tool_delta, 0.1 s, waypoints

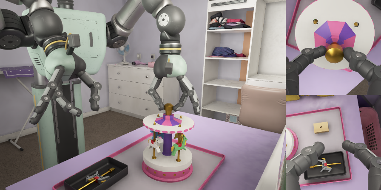R -128 130 441, 48 77 -43, -68 1 -74, 26, tips 0 -23 145, 23 100 131, 0 21 147, -23 99 132. L 77 167 579, 1 100 -1, -97 1 24, 23, tips 0 23 144, 23 -78 145, 0 -18 146, -23 -79 145. Camera 373, 0 23 97, 100 0 0

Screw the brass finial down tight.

R500500500500500501500t500500500i500503497m500500500r500504497 L498500504500500499499t500499500i500500500m500500500r500500500
